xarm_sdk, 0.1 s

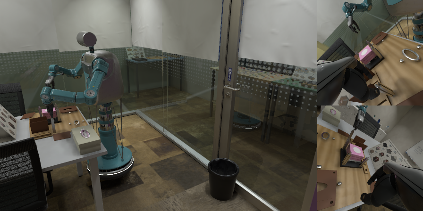R 418 -249 951, 0 0 -100, 71 71 0, 17, tips 15 24 124, 15 69 125, 6 44 74. L 471 262 902, 0 0 -100, -8 100 0, 19, tips 15 -23 124, 15 -71 125, 7 -44 74. Base. Camera 530 2005 1517, -45 -82 -34, -87 49 -2
right.set_servo_cartesian([418.1, -248.7, 950.7, 179.8, 0.1, 135.0])
right.set_gripper_position(153)
right.move_thumb(15.1, 24.1, 124.3)
right.move_index(15.5, 69.1, 125.4)
right.move_middle(6.3, 43.7, 74.3)
left.set_servo_cartesian([470.9, 262.2, 901.6, -179.9, -0.1, -175.6])
left.set_gripper_position(166)
left.move_thumb(14.8, -23.5, 124.4)
left.move_index(15.3, -70.6, 125.5)
left.move_middle(6.6, -43.9, 74.1)
base.move(0.0, 0.0, 0.0)

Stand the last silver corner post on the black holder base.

right.set_servo_cartesian([418.3, -248.3, 950.7, 179.8, 0.1, 135.1])
right.set_gripper_position(149)
right.move_thumb(15.3, 23.5, 124.2)
right.move_index(15.4, 68.8, 125.3)
right.move_middle(6.3, 43.9, 74.5)
left.set_servo_cartesian([470.9, 262.2, 895.6, -179.9, -0.1, -175.6])
left.move_thumb(14.9, -23.3, 124.4)
left.move_index(14.4, -70.6, 125.5)
left.move_middle(6.6, -44.0, 73.7)
